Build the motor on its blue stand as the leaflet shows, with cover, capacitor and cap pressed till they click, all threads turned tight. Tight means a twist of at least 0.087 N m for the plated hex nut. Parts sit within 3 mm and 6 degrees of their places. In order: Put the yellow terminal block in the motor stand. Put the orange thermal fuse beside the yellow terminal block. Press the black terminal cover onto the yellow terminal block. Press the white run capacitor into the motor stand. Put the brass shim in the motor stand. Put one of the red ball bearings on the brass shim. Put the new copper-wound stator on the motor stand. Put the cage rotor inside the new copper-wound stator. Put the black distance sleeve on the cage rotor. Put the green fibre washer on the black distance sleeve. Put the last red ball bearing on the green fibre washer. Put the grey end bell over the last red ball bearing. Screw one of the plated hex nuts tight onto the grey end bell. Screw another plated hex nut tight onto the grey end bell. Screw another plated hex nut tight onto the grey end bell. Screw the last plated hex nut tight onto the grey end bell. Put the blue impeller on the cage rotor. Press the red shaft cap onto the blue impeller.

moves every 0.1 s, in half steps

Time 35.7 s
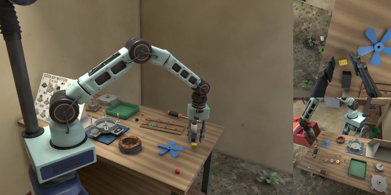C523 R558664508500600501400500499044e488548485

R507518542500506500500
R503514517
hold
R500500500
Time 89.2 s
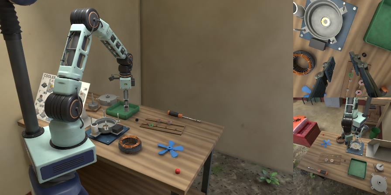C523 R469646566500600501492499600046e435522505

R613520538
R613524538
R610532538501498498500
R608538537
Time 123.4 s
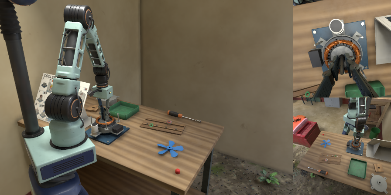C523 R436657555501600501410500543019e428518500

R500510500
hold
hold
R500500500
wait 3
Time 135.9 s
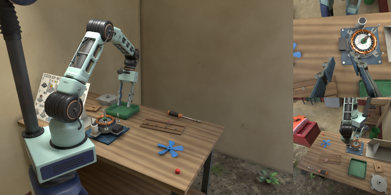C523 R467639561485592464405497531046e447533515

R618542527521498491500
R615542527521498491500
R615544527521496491500
R614546529521496491500
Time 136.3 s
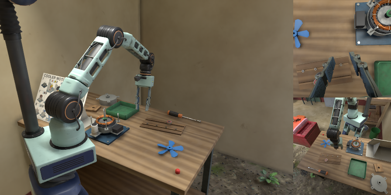C523 R492648566491597478404498529046e457540515

R617548528521498491500
R615548527521498491500
R611552527520498492500
R602552525520498492500
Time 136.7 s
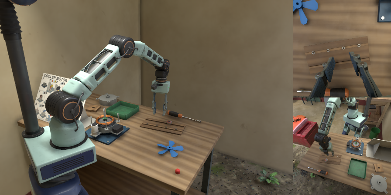C523 R517658572497600492404499528046e470552516

R580546522515498493500
R556536515511498495500
R526522508
R507508505504500498500
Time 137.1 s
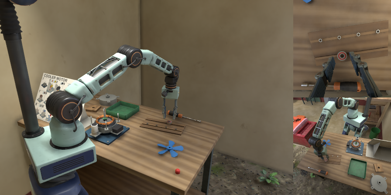C523 R530666575499600499404500526046e476561515

hold
hold
R500512500
R500522500
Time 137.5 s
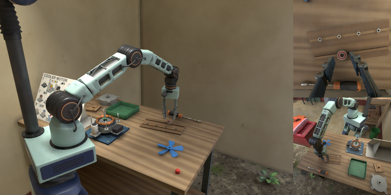C523 R530667575500600501404500526046e476561515

R500528500
R500528500
R500522500
R500514500
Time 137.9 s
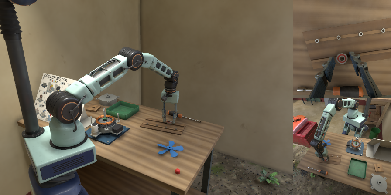C523 R530672575500600500404500526046e477564516

hold
R500504500
R500502500
R500502500500500500474
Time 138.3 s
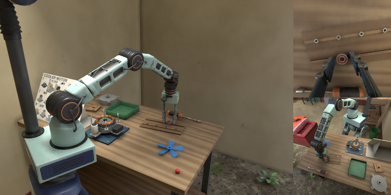C523 R530673575500600501404500526046e477565516

hold
hold
hold
hold
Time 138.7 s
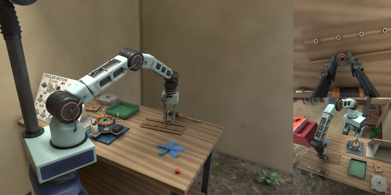C523 R530673575500600501404500526031e477565516

hold
hold
hold
R494480498
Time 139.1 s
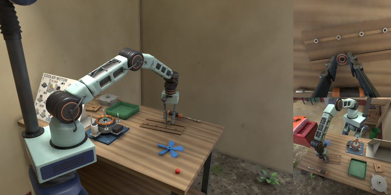C523 R530673575500600501404500526030e477565516

R483460496
R455446491
R425444484
R407444479e438410483
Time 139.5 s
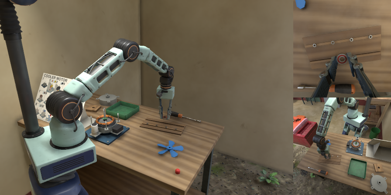C523 R521663573501600501404501526030e471551513

R401448477e433414480
R398452477e440424475
R398454477
R397456476
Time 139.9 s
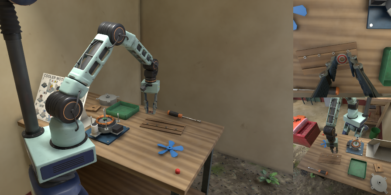C523 R499652568501600501404501526030e457533508

R397456476
R397456476
R397458476
R396462478
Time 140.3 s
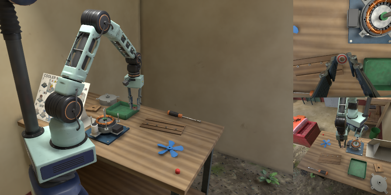C523 R476643563501600501404501526030e443521499

R396464478
R394466477
R394468477
R396474478
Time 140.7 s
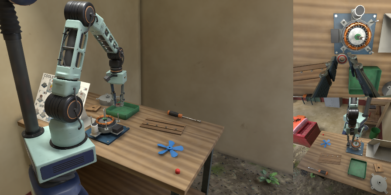C523 R453635558501600501404500527030e431513490

R401482477
R428500484
R460516491
R484516498
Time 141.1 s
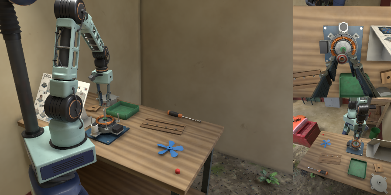C523 R436635554501600501404500526030e425511485

R496506499
hold
hold
R500504500
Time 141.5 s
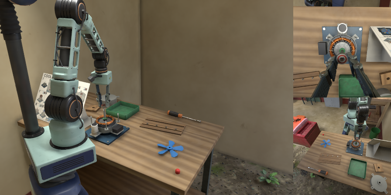C523 R436636554500600501404500527030e425511486

R500508500
R502516501
R502522501
R500526500
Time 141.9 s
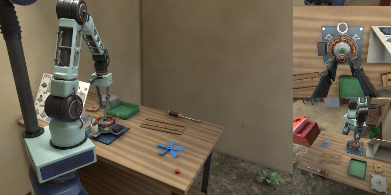C523 R436639554500600501404500527030e426512488

R500528500
R500526500
R500520500
R498518499
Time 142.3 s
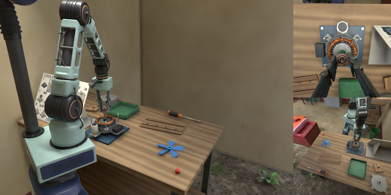C523 R436644554500600501404500526030e427514491

R500520500
R500524500
R501526498
R500524497
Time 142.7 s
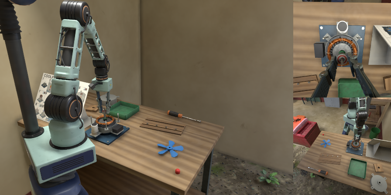C523 R436646555500600501403500526030e428514493

hold
hold
R500510497
R500502497499500502510
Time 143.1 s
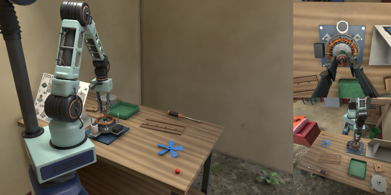C523 R436646555500600501403500526029e428514493

hold
R500500500
hold
hold
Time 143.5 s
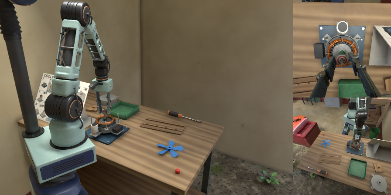C523 R436646554500600501403499526040e428514492

R500492500
R500484500
R500480500
R500482500500500497500
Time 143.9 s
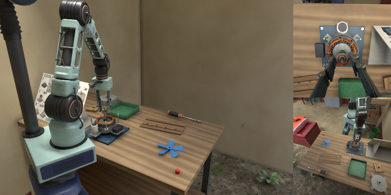C523 R436644554500600501404499526040e427513491

R500490500
hold
hold
R500500500499500502481
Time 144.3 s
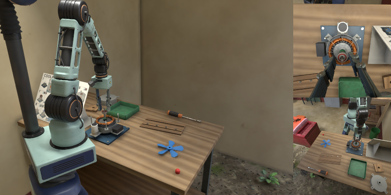C523 R436642554501600501403501526040e427513490

hold
hold
hold
hold
hold
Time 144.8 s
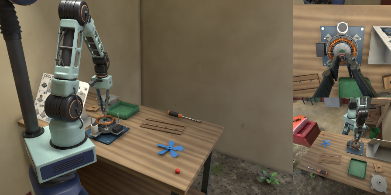C523 R436642554500600500403500526021e427513490

R500508500
R500514500
R500516500
R501520498
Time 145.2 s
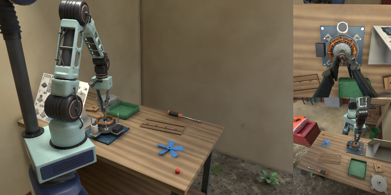C523 R436643554500600501403500526021e427513491

R501526498500500500500
R500532497
R498536499
R500536500
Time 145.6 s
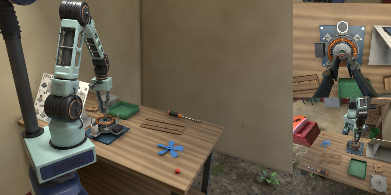C523 R436645554500600501403500526021e428514492

R501536498
R500536497
R500536497
R501536498
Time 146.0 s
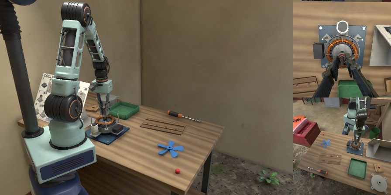C523 R436648554500600501403500526021e428515494

R501536498
R501536498
R501536498
R501534498
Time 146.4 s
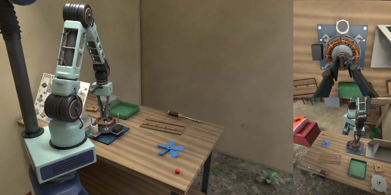C523 R436652554500600501403500526021e429516497

R501528498
hold
hold
R500514500
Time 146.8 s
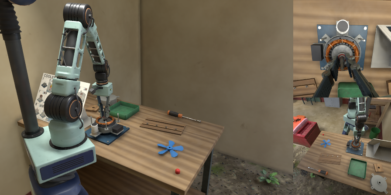C523 R436652554500600501403500526021e429516497

R500504500498500499519
R501500498500500500500
hold
hold
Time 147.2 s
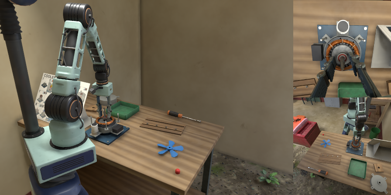C523 R436652554500600501403500526040e429516496

hold
hold
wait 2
R500478500
R499452502
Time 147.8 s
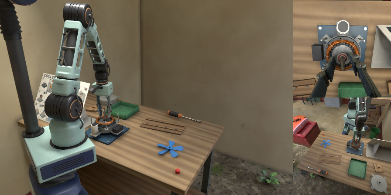C523 R436650554500600501403500526040e429515495

R500428503
R504422512500500500506
R513450544
R524486578503502500500
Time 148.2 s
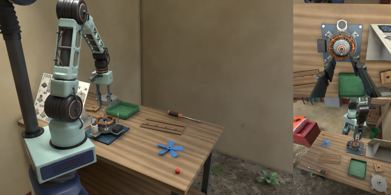C523 R437636558500600502403500526046e427512489

R529510594504502498500
R529514591504500498500
R527518590506500499500
R529520591506502499500
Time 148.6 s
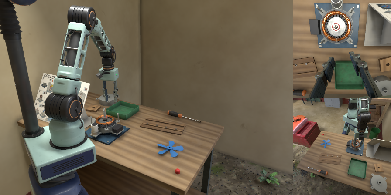C523 R443638578501600504404500527046e432520503

R529522591507502497500
R529522591507502497500
R527524590506502499500
R527526590506500499500
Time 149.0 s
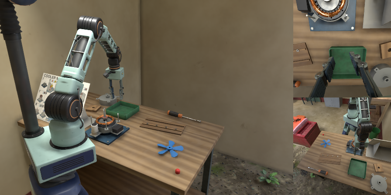C523 R450642598502600507404500528046e436531517

R527526590507500497500
R528526588507502497500
R528528588507502497500
R528530588507502497500
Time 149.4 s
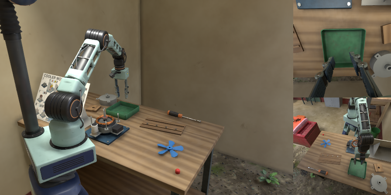C523 R456648617503599510404500529046e439547530

R528530588506500499500
R526530582
R520532568
R514528549
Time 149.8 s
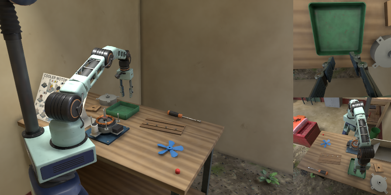C523 R461655635503599511404500529046e440572542

R509516526
R505504511
hold
hold
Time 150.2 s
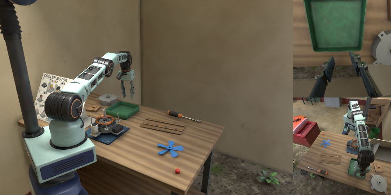C523 R463657638504599512404500529046e440582544

hold
hold
B500501500
B498505500
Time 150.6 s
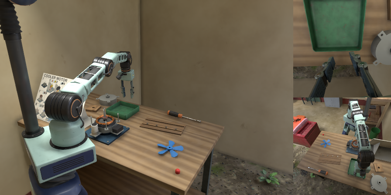C523 R462657638504599512404500529046e439581544

B495511500
B492517500
B490523500
B488527500
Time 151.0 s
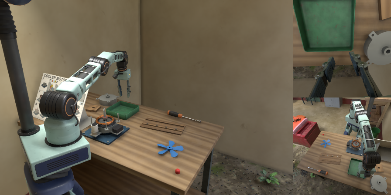C523 R456657642504599512404500529046e433581548

B486531501
B485533501
B485535500
B485534500
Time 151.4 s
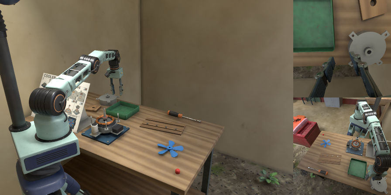C523 R441657651504599512404500529046e419581556

B485534500
B486532500
B487529500
B488525501
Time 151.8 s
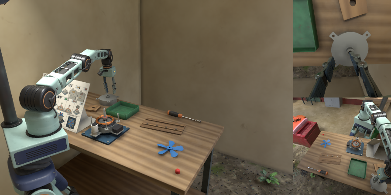C523 R427657659504599512404500529046e406581564

B491520501
B493515500
B496509500
hold
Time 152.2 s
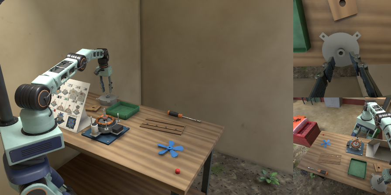C523 R422657662504599512404500529046e399581568

hold
R501502498 B500500500
R502516497
R503530495497500500500
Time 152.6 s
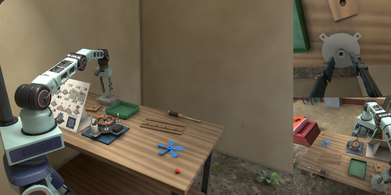C523 R422658662504599512404500529046e399581568

R503536495
R501534498
R500526500
R500518500
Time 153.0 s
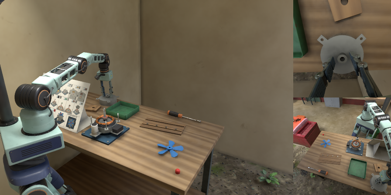C523 R422666661504599511404500529046e400585569

R502510501
R500504500
R500502500
hold
hold
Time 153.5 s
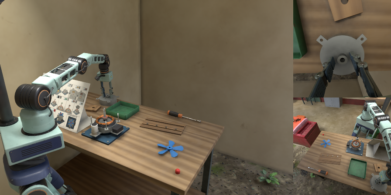C523 R422667661504599511404500529046e400586569

R500500500500500500472
hold
hold
hold
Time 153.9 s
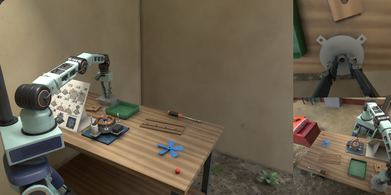C523 R422667661504599511404500529027e400586569

hold
hold
hold
hold
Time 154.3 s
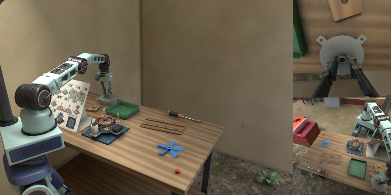C523 R422667661504599511404500529027e400586569

R500476500
R502452497
R514430480
R527428455
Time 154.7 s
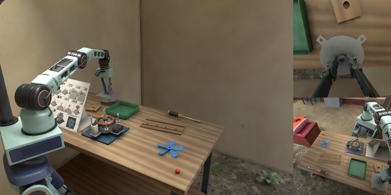C523 R424657658504599511404501529026e401578567

R540434437
R542448427
R542458424
R544458421
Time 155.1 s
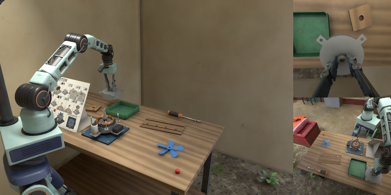C523 R434646642504599512404500529026e406553555

R541460418
R537464416
R534464414
R530464413
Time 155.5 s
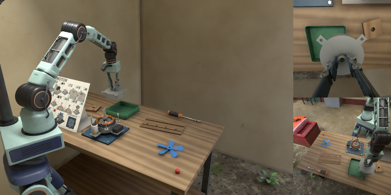C523 R441639626504599512404500529026e409537542

R524466411
R519468411
R513468409
R507468407
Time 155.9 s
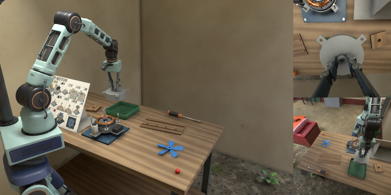C523 R446632604504599512404500529026e408525527

R500470407
R494472408
R488474406
R484476405499502502500
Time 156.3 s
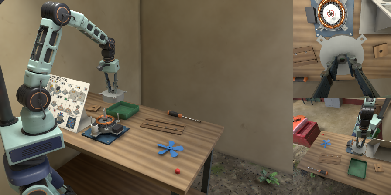C523 R444626583504599512404500529026e402515512

R479476405
R475480407
R473484407
R474492413
